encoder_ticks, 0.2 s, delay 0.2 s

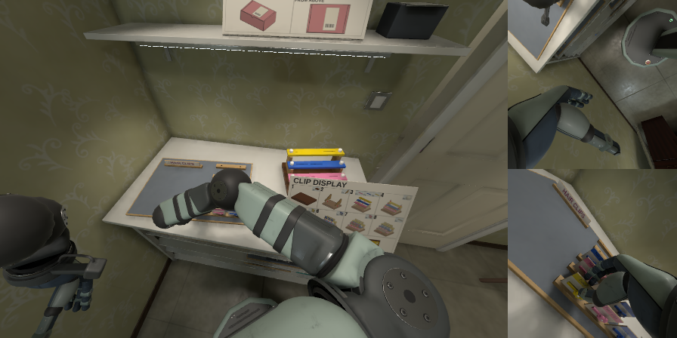R joints 96 -22 44 63 70 13 30, 560 8 73, 10 -5 -99, 85 -51 11, 14, tips 13 26 104, 20 53 105, 5 52 105, -8 34 56. L joints 162 23 41 133 70 -51 -32, 265 250 337, -71 44 -55, -62 0 79, 81, tips 13 10 103, 18 -89 104, 3 -90 105, -11 -90 102. Torso joints 824. Base. Head -26 47. Camera 126 -33 717, 61 -30 -73, -43 -90 0
3138,1800,2551,2761,2840,2192,2393,14,13,26,104,20,53,105,5,52,105,-8,34,56,3894,2313,2511,3566,2845,1468,1689,81,13,10,103,18,-89,104,3,-90,105,-11,-90,102,824,0,0,2048,1755,2583

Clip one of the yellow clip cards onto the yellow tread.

3138,1800,2551,2761,2839,2192,2394,6,13,30,104,20,49,105,5,47,105,-8,34,56,3893,2313,2511,3565,2846,1468,1689,81,13,10,103,18,-89,104,3,-89,105,-11,-90,102,824,0,0,2048,1755,2583
